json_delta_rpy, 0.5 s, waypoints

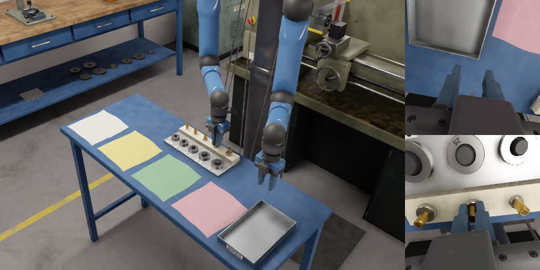R 361 60 54, 1 0 -100, 0 -100 0, 13. L 506 408 132, 0 0 -100, 0 -100 0, 36. Base. Camera 1488 921 1141, -62 -52 -59, -66 75 3

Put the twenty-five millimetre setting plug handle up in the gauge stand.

{"right": {"position": {"x": -0.8, "y": 0.3, "z": -2.6}, "rotation": {"roll": 0.1, "pitch": 0.3, "yaw": 0.0}, "grip": 0.43}, "left": {"position": {"x": 0.5, "y": 0.5, "z": -0.3}, "rotation": {"roll": -0.2, "pitch": -0.3, "yaw": 0.0}}, "base": {"forward": -0.4, "left": -0.1, "turn_left": 0.0}}
